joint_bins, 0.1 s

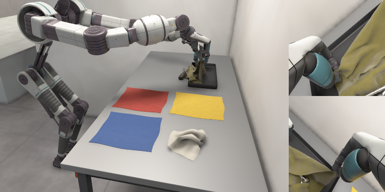R joints 114 23 -74 60 64 -56 20, 1039 -80 1027, 13 5 -99, 94 32 14, 0, tips 12 56 150, 26 62 153, 9 56 79. L joints 105 24 -70 52 61 -57 18, 1038 176 883, -1 0 -100, -98 18 1, 0, tips 23 -49 152, 26 -68 153, 9 -56 78. Torso joints 404. Base. Camera 1040 -1446 1435, -22 87 -44, 97 24 0

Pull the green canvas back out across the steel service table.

128 126 128 125 128 129 127 0 128 128 128 128 128 128 128 128 128 128 127 129 126 128 130 127 0 128 128 128 128 128 128 128 128 128 128 128 128 128
